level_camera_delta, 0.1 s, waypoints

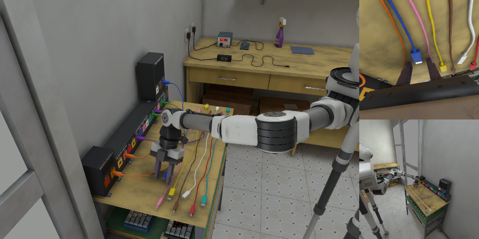R -73 706 678, -19 92 -34, 87 0 -49, 37. Base. Camera 721, -1 56 83, 100 2 0

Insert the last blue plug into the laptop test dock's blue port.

R504500508500500500500 B500500500
